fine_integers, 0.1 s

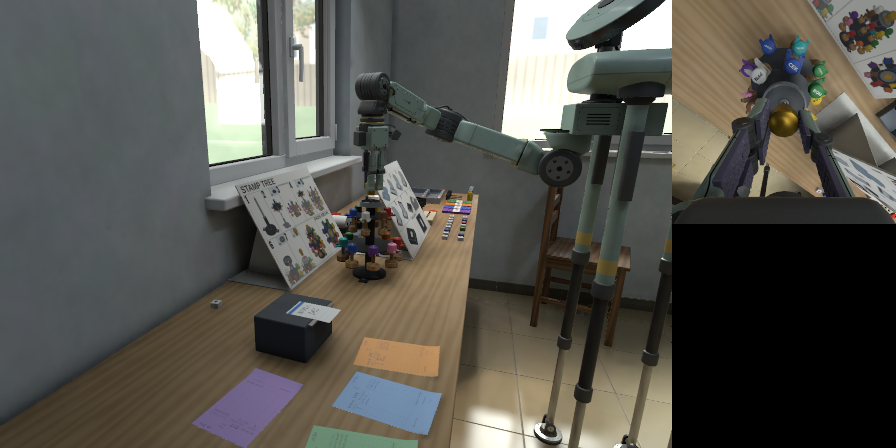R 719 281 263, 0 0 -100, 70 -71 0, 30. Base. Camera 437 1355 436, 32 -91 -25, -94 -34 0
71913,28115,26329,29024,11970,-34,2981,0,0,0

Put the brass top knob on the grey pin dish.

71902,28214,26029,29030,11951,-42,0,4,2,1
